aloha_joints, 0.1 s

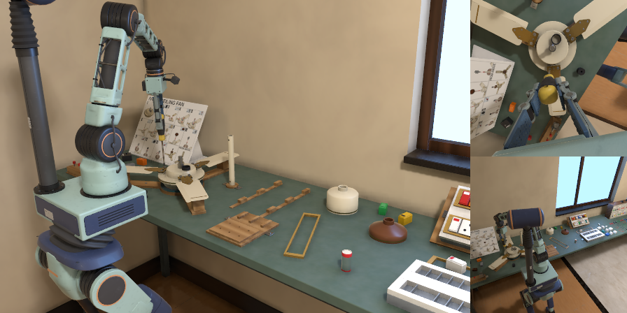R joints -5 17 30 101 -10 64 89, 431 231 258, 3 0 -100, -77 -63 -2, 31. Torso joints 322. Base. Camera -651 -1167 689, 69 65 -31, 67 -74 -3
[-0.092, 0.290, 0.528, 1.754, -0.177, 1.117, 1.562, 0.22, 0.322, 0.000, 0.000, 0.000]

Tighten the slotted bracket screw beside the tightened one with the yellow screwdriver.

[-0.177, 0.288, 0.433, 1.742, -0.159, 1.128, 2.042, 0.16, 0.322, 0.000, 0.000, 0.000]
